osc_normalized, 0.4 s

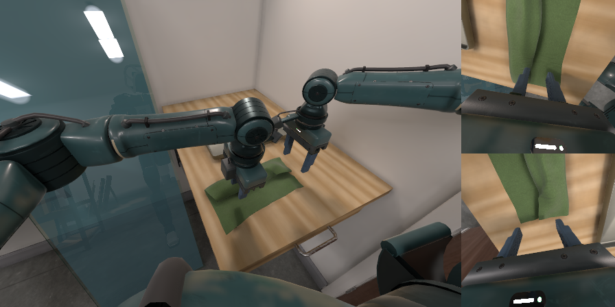R 418 -306 894, 1 0 -100, 99 15 1, 69. L 373 -120 887, 14 2 -99, -98 -13 -15, 34. Base. Head -16 42. Camera 110 -23 1251, 72 -20 -67, -27 -96 0

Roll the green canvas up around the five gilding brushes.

[0.150, -0.154, 0.053, 0.009, 0.019, 0.001, -0.25, 0.120, -0.010, 0.043, 0.019, -0.141, 0.001, 0.63, 0.000, 0.000, 0.000, 0.000, 0.000]
